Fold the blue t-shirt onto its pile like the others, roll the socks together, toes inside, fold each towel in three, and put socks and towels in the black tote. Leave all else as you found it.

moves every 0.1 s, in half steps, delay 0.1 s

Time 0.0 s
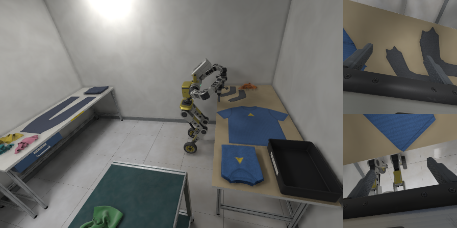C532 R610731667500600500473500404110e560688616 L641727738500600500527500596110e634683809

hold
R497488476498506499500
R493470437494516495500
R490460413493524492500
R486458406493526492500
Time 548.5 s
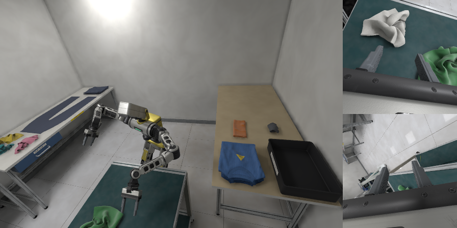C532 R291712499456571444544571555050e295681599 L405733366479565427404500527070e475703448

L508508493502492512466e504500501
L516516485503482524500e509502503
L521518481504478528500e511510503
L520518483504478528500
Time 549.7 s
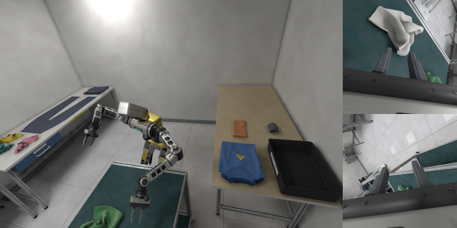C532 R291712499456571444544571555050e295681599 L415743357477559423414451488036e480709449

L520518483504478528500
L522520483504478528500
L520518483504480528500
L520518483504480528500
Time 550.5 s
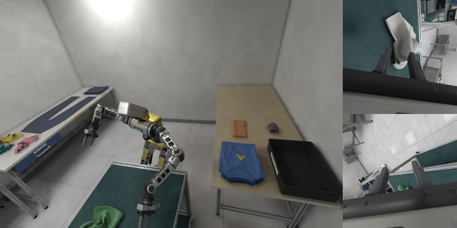C532 R291712499456571444544571555050e295681599 L424751349478555419449423461036e481713450

L520518483504478528500
L520518483506478527500e494502495
L522518483506478527500
L520516483504480526500
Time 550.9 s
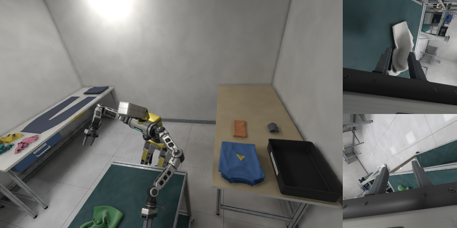C532 R291712499456571444544571555050e295681599 L429755346480554418473417452036e481715449

L512512490501488516500
hold
hold
L501500502
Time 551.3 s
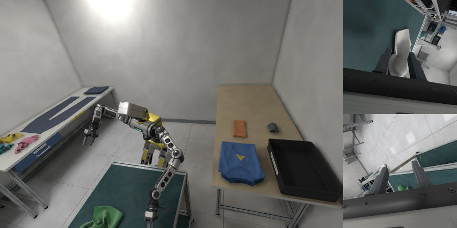C532 R291712499456571444544571555050e295681599 L432757344481553417489415449036e480716449

hold
L502500499501502498506
L501500496498508488500
L500502492494514475500
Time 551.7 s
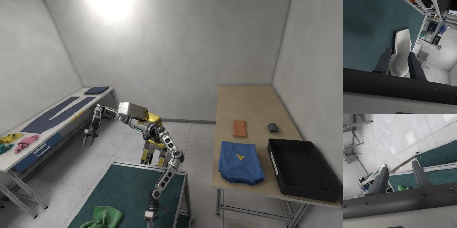C532 R291712499456571444544571555050e295681599 L432757344481553417487415449042e481716449

L499502490493518469500
L498502488493518469500
L499502490493518469500
L501502489493520469500
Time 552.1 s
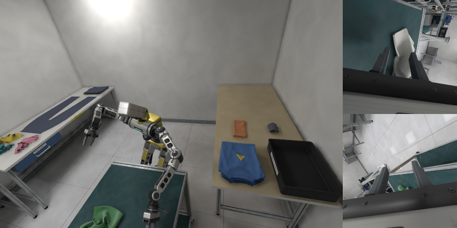C532 R291712499456571444544571555050e295681599 L432757342482553417464418455042e478716448

L501502489493520469500
L499502490493518469500
L499502490493518469500
L501502489493518469500
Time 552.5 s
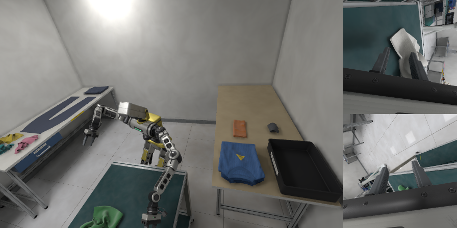C532 R291712499456571444544571555050e295681599 L432758339483553417440427466042e476716447

L501502489493518469500
L499502490493518469500e486490494
L501502489493518469500
L501502489493518469500
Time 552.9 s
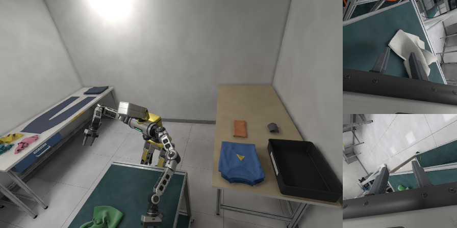C532 R291712499456571444544571555050e295681599 L432758337484552416421442479042e473715446

L499504490493518471500
L499502490493518471500
L498506488494516473500
L499510484494514473500
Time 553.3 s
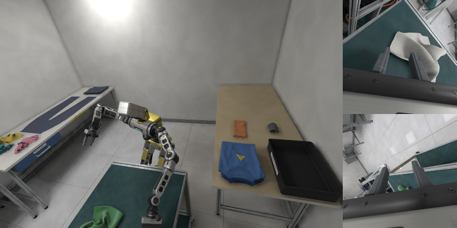C532 R291712499456571444544571555050e295681599 L432759335484551416408461494042e470714445

L499514482494512475500
L499514482495512476500
L499516484495512476500
L499514484494512475500
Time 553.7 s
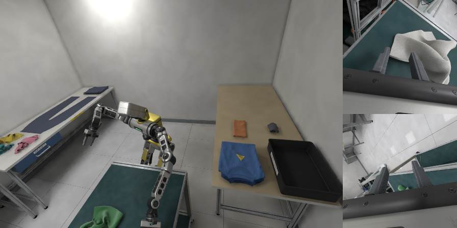C532 R291712499456571444544571555050e295681599 L431762331485551415402480505042e464716443

L499514482494512475500
L499512482495512478500
L499510490498508486500
L501504496498502494500
